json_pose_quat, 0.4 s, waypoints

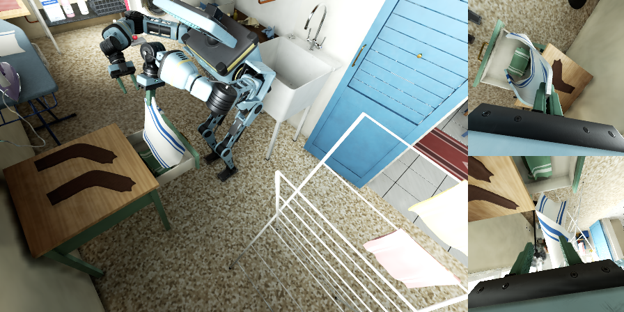R 547 -89 1044, 6 76 -64, -100 1 -8, 51. L 541 117 1111, 32 11 -94, 88 32 34, 3. Base. Camera 796 889 1806, -43 -40 -81, -77 63 10
{"right": {"position": [0.547, -0.089, 1.044], "rotation": [0.324, -0.651, 0.631, 0.271], "gripper": 0.051}, "left": {"position": [0.541, 0.117, 1.111], "rotation": [0.100, 0.565, 0.807, 0.139], "gripper": 0.003}, "base": [0.000, 0.000, 0.000]}

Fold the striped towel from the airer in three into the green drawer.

{"right": {"position": [0.535, -0.077, 1.041], "rotation": [0.388, -0.574, 0.678, 0.247]}, "left": {"position": [0.540, 0.109, 1.112], "rotation": [0.090, 0.509, 0.844, 0.146], "gripper": 0.000}}
